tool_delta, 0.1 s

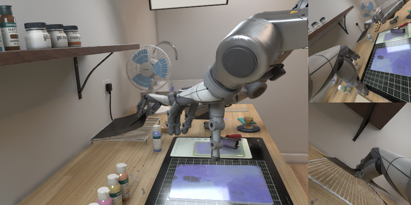R -82 314 1186, -67 74 5, -74 -67 6, 0, tips 17 41 135, 25 53 136, 6 53 136, -11 51 131. L 79 203 542, -9 99 14, 50 17 -85, 104, tips 9 10 133, 25 -110 136, 7 -112 136, -11 -113 131. Camera 406, -1 21 98, 100 7 0

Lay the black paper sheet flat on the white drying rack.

R495493507503500500500t501508498i499497499m500497498r500501500 L500500500500500500499t500500500i500498499m500500500r500500500
